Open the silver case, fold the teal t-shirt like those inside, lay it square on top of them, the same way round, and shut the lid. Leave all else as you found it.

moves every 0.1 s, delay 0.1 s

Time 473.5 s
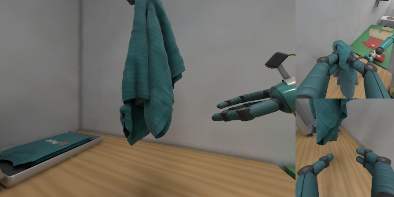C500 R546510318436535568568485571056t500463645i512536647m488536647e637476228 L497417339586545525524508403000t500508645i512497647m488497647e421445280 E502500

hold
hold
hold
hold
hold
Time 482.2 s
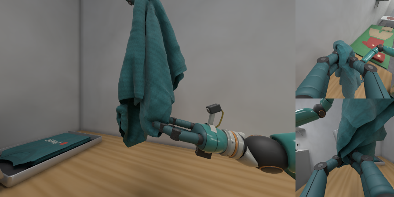C500 R508517319404477515516500599000t500494646i512505648m488504647e615505262 L496417340586545525524508403000t500508645i512497647m488497647e420446280 E502500

R512498498499508497500 L493506503
R513498498499508496500 L492508503
R514498498498509496500 L492507503501500499500
R515497498498510496500 L491507503
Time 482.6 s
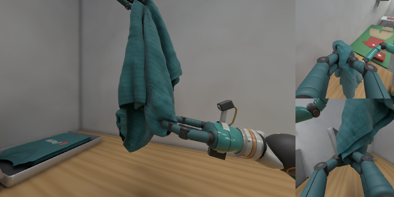C500 R513517318405483528528501596000t500494646i512505648m488504646e622503255 L493420341586544526525509403000t500508645i512497647m488497647e417449281 E502500

R516496499498511496500 L491509504500500499500
R516495499498512495500 L491509504
R516496499498512495500 L491510504
R516495499498512495500 L490510504500501499500
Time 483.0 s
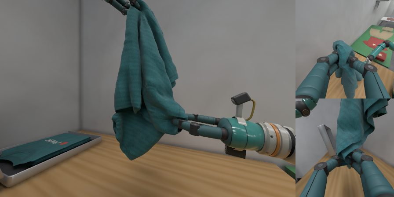C500 R520515318411491544544502590000t500494646i512505648m488504646e628504245 L489424343586543526525508403000t500508645i512497647m488497647e413452281 E502500

R516494499498512495500 L490511504
R516493499497513495500 L490512504
R517491500497513494500 L490512503500500499500
R519488500496513494500 L490512503
